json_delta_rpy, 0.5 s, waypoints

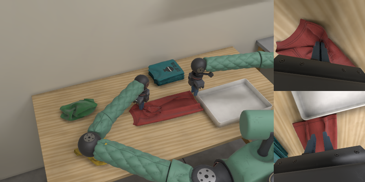R 693 -57 107, 0 0 -100, -100 0 0, 22. L 766 261 22, 0 0 -100, 58 -82 0, 2. Base. Camera -450 739 1389, 68 -25 -68, -35 -94 -1

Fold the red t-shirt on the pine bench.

{"right": {"position": {"x": -0.1, "y": 0.0, "z": 0.1}}, "left": {"position": {"x": -9.1, "y": 7.5, "z": 9.6}, "rotation": {"roll": -0.1, "pitch": 0.1, "yaw": 3.0}, "grip": 0.00}}
